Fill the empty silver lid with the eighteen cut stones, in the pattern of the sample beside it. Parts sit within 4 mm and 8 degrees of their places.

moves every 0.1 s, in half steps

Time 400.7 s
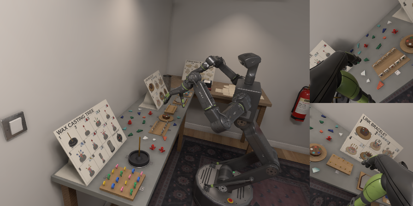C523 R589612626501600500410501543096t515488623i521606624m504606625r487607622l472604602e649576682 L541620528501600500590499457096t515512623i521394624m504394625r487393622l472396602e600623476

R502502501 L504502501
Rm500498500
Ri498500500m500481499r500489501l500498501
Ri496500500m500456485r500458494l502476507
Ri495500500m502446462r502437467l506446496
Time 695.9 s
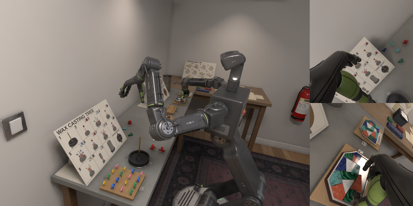C523 R582675685496600491536510593038t515510614i515583615m507544574r490540566l479539559e644613634 L479594480500600500584500446096t515512623i521394624m504394625r487393622l472396602e516604421

R499516504
R499516504
R500514506
R503508510
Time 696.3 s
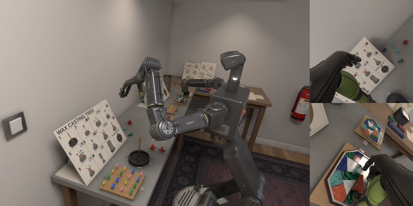C523 R582677686496600491536510593038t515510614i515583615m507544574r490540566l479539559e643614634 L479594480500600500584500446096t515512623i521394624m504394625r487393622l472396602e516604421

R503504510
R505504509
R505504509
R503504510
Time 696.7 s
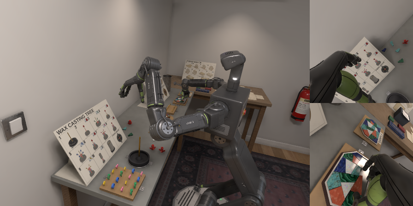C523 R583677687496600491536510593038t515510614i515583615m507544574r490540566l479539559e643614634 L479594480500600500584500446096t515512623i521394624m504394625r487393622l472396602e516604421

R502506508
hold
hold
hold
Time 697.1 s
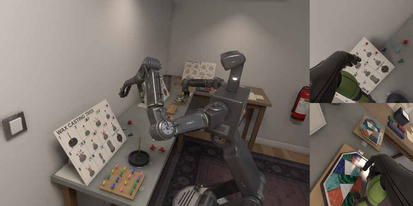C523 R584677688496599491536510593038t515510614i515583615m507544574r490540566l479539559e643614634 L479594480500600500584500446096t515512623i521394624m504394625r487393622l472396602e516604421

R499504502498500501500
R496502499494500502500t500501500
R491500496492498502500
R490502495494498502500
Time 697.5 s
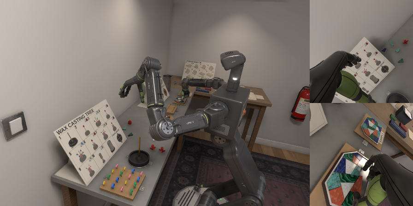C523 R583677687495599487535514593037t515511614i515583615m507544574r490540566l479539559e643614634 L479594480500600500584500446096t515512623i521394624m504394625r487393622l472396602e516604421

R494504493
R496504493
R496504493
R494506493
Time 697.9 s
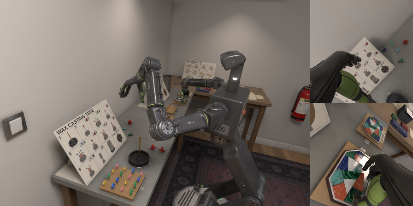C523 R582676685495599487535514593037t515511614i515583615m507544574r490540566l479539559e643614634 L479594480500600500584500446096t515512623i521394624m504394625r487393622l472396602e516604421

R494506495
R497504497e497488503
hold
hold
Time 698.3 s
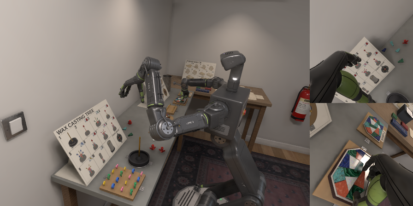C523 R581677684495599487535514593037t515511614i515583615m507544574r490540566l479539559e643613634 L479594480500600500584500446096t515512623i521394624m504394625r487393622l472396602e516604421

R499504502
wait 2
R499504504
R502500506
R502492506
R502484506
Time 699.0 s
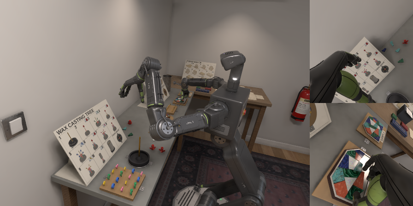C523 R581675684495599486535514593037t515511614i515583615m507544574r490540566l479539559e643613634 L479594480500600500584500446096t515512623i521394624m504394625r487393622l472396602e516604421

R501490504
hold
R499504502
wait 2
R501508504
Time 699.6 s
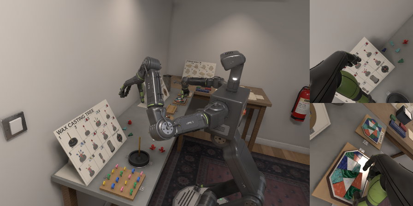C523 R581673684495599486535514593037t515511614i515583615m507544574r490540566l479539559e643612634 L479594480500600500584500446096t515512623i521394624m504394625r487393622l472396602e516604421

R501514504
R501516504
R501516502
R500514500
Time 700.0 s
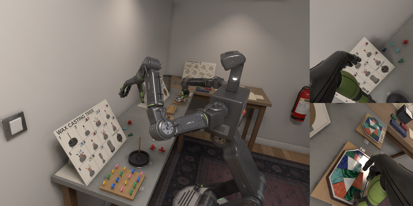C523 R582676684495599486535514593037t515511614i515583615m507544574r490540566l479539559e643613634 L479594480500600500584500446096t515512623i521394624m504394625r487393622l472396602e516604421

R498512501
R498508501
R498506499
R497504497
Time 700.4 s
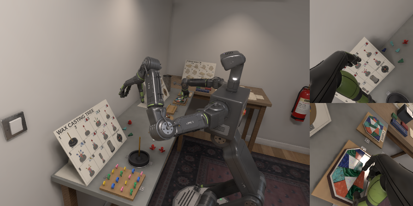C523 R581677684495599487535514593037t515511614i515583615m507544574r490540566l479539559e643613634 L479594480500600500584500446096t515512623i521394624m504394625r487393622l472396602e516604421

R497504497
hold
hold
R496490495500496500500t501502497i501496494
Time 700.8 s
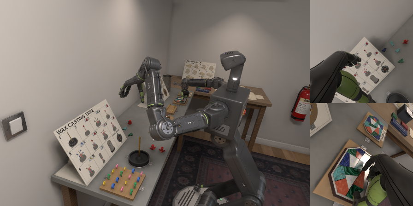C523 R581677683495599487535514593037t515511614i515583615m507544574r490540566l479539559e643613634 L479594480500600500584500446096t515512623i521394624m504394625r487393622l472396602e516604421

R492478479500488500500t502512493i502488493
R486476452502478499500i500495498
R481484426503468497500t501509496i499505504
R475492405504462499500t500502499
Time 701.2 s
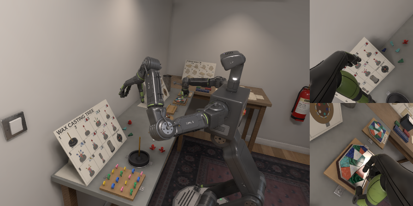C523 R579671672498599488520512597023t517522607i516578611m507544574r490540566l479539559e648611634 L479594480500600500584500446096t515512623i521394624m504394625r487393622l472396602e516604421

R471500394502458499500
R470502388502456499500i500501500e508490500
R469504386504454499500t500501500
R470504388504454501500t500499499i500498500
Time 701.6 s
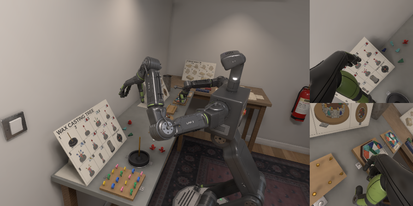C523 R572670647502600491487509599025t516523607i515582613m507544574r490540566l479539559e651611634 L479594480500600500584500446096t515512623i521394624m504394625r487393622l472396602e516604421

R472508387502456499500t500502499i500495500m500500498r500500498l500500498
R470504388502456501500t500500499i501490495m499500500r501500500l500499500
R469504386502456501500i501490494r500500501l500500501e463502502
R471506386502456501500i501493496m500500501r500500501e452500501
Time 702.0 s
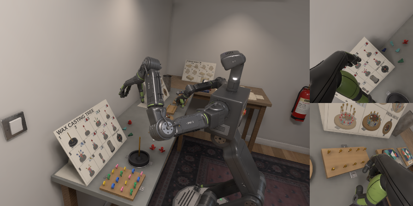C523 R566670622503600495454506589020t517523606i516572609m506544574r490540566l479539559e646612634 L479594480500600500584500446096t515512623i521394624m504394625r487393622l472396602e516604421

R472504387502454501500t500500501i500496499
R472504387502454501500i500498500
R472506387501456502500t500499500
R472508387501456504500t501502499i501496499m500500499r500500498l500500498
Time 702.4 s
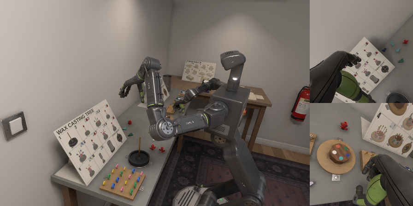C523 R560671596503600498427503568018t516523607i517569608m506544574r490540566l479539560e633615633 L479594480500600500584500446096t515512623i521394624m504394625r487393622l472396602e516604421

R472512389501456504500t500501499i500499499m500500501r500500499l500500499e420512483
R476520403501462502500t500503500i500497499m500500499r500500499l501500499e424510480
R480528424501468502500t500501501i500502501m500500501r500500501l501500501
R487536454501476502500
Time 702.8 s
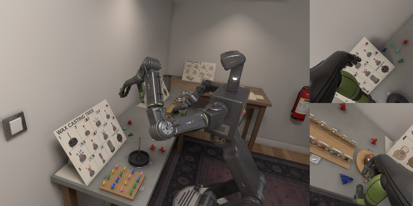C523 R555674574501600501410501543014t517525606i517566607m506544573r490540565l479539559e619620629 L479594480500600500584500446096t515512623i521394624m504394625r487393622l472396602e516604421

R494536481499486502500
R499524496499492502500
hold
hold
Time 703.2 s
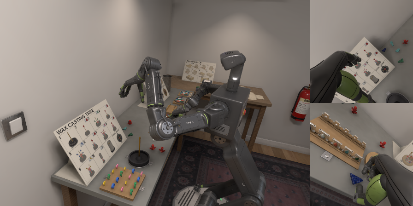C523 R554679571500600501407500536015t517525607i517568608m506544574r490540566l479539560e618623628 L479594480500600500584500446096t515512623i521394624m504394625r487393622l472396602e516604421

hold
hold
hold
R499506502500502500500
R498510501500504500500
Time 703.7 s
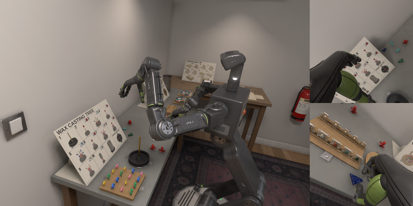C523 R554679571500600501407500537015t517525607i517568608m506544574r490540566l479539560e618623628 L479594480500600500584500446096t515512623i521394624m504394625r487393622l472396602e516604421

R498512499499504498500
R498514499499504498500
R498514499498504501500
R498514501498504501500
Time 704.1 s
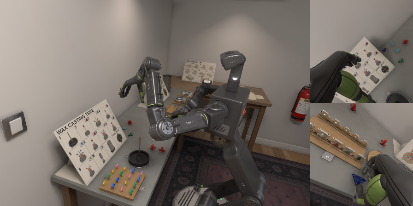C523 R554681570500600500408500540015t517525607i517568608m506544574r490540566l479539560e616625627 L479594480500600500584500446096t515512623i521394624m504394625r487393622l472396602e516604421

R499514502500504500500
R499514502
R499516502
R499516502
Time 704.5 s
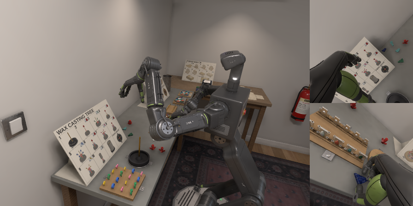C523 R553684570500600500409500541015t517525607i517568608m506544574r490540566l479539560e616626626 L479594480500600500584500446096t515512623i521394624m504394625r487393622l472396602e516604421

R501514502
R501514502
R499512502
R501502502
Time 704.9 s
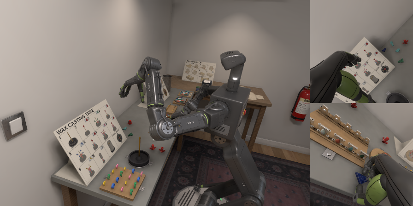C523 R553685570500600500409500541015t517526606i518568608m506544574r490540566l479539560e616628626 L479594480500600500584500446096t515512623i521394624m504394625r487393622l472396602e516604421

Ri499501500
hold
hold
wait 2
R499498502500498500500
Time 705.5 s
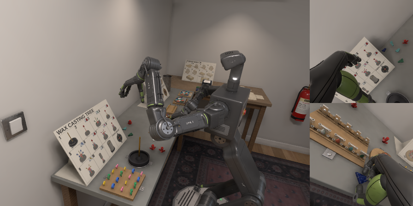C523 R554685570500600500409500541016t517525607i517569608m506544574r490540566l479539560e616627626 L479594480500600500584500446096t515512623i521394624m504394625r487393622l472396602e516604421

R499494502t501505500i501495500
R499496502498498501500
Ri500495500
Ri500495500
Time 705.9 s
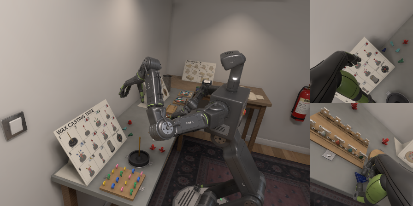C523 R553683570500600500408500540010t518529607i517565608m506544574r490540566l479539560e617627626 L479594480500600500584500446096t515512623i521394624m504394625r487393622l472396602e516604421

Rt499499499i500498499m500500499
Rt500501498i501497498m500500497r500500497l500500498
hold
Rt500504499i500496499m500500497r500500497l500500497
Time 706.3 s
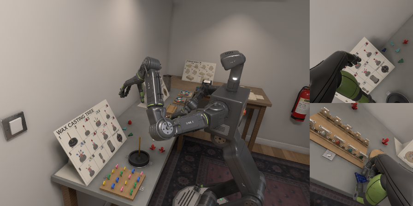C523 R553684570500600500408500540010t518529606i518564608m506544572r490540563l479539558e617627626 L479594480500600500584500446096t515512623i521394624m504394625r487393622l472396602e516604421

Rm500500497r500500497
Rm500500497r500500497l501500498
Ri501496498m500500497r500500497l501501498
R501502502t500504498i501495498m500500497r500501498l500501498
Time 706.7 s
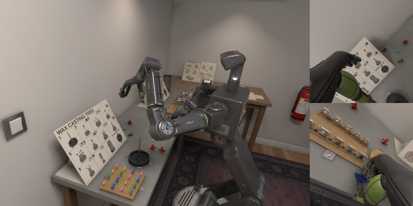C523 R553683570500600500408500540010t518529607i518564608m506544568r490540560l479540555e617627626 L479594480500600500584500446096t515512623i521394624m504394625r487393622l472396602e516604421

R501486504500502500500t500507497i501492497m500500497r500501498l500500498
R501466512500504500500t500508496i501492496m500500497r500501498l500500498
R512458540500508500500i502491496r500501498l500501498
R521460571500514500500t500508497m500501498
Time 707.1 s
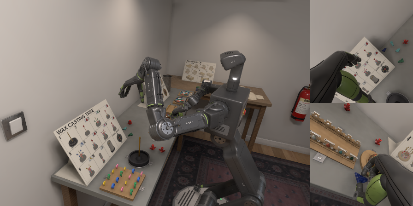C523 R555676576500600500410500544010t518529607i518564608m506544564r490541558l478541552e620623628 L479594480500600500584500446096t515512623i521394624m504394625r487393622l472396602e516604421

R528472598500518500500t500507497i502492496r499501498l500501499e579456529
R533486615500520500500e594460523
R535498621500522500500r500501499l500501499e598466515
R533502622500522500500t500506497r500501499
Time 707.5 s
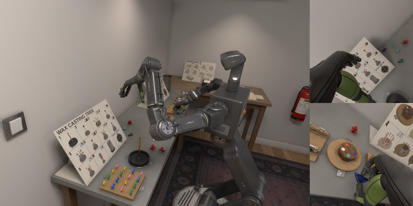C523 R563673600500600500419500558010t518529607i518564608m506545563r490542556l478542551e641615634 L479594480500600500584500446096t515512623i521394624m504394625r487393622l472396602e516604421

R534502624500522500500m500500499
R535504621500520500500i501493497
R535504621500520500500
R535504621500522500500
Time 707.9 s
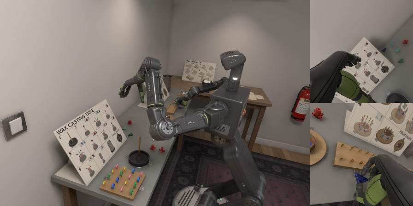C523 R570673627500600500429500570010t518529607i518564608m506545562r490543556l478542551e659611632 L479594480500600500584500446096t515512623i521394624m504394625r487393622l472396602e516604421

R535504621500522500500
R535502621500522500500
R535502621500522500500
R535502621501520502500i500493497
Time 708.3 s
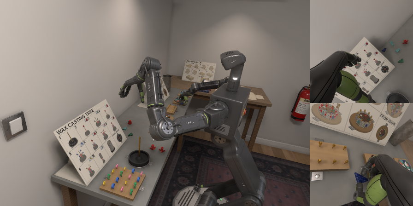C523 R578672653500600500442500581010t518529607i518564608m506545562r490543556l478542551e667609630 L479594480500600500584500446096t515512623i521394624m504394625r487393622l472396602e516604421

R532504610501518502500t499505498e510486499
R527506592500516500500e500490500
R517508566502512499500
R512514540502508499500
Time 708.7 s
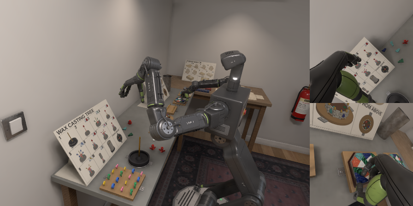C523 R583673671500600500450500587010t518529607i518564609m506545562r490543556l478542551e668608630 L479594480500600500584500446096t515512623i521394624m504394625r487393622l472396602e516604421

R504510522i501494497
R502506508500502500500t500504498m500500501
Rr500500501l501499500
hold
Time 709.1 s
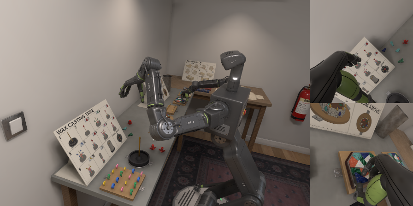C523 R584674672500600500452500588010t518529607i518564608m506545563r490543556l478542551e668608630 L479594480500600500584500446096t515512623i521394624m504394625r487393622l472396602e516604421

R499506502
R499510502500498500500
R499514502500496500500
R499516502500496500500
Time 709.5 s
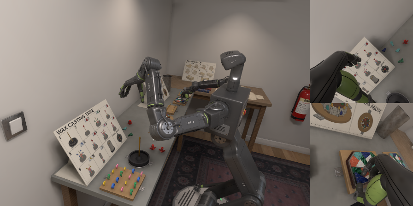C523 R584675672500600500450500587010t518529607i518564608m506545563r490543557l479541551e667609630 L479594480500600500584500446096t515512623i521394624m504394625r487393622l472396602e516604421

R497514503
R499512502
R499510502
R499510502
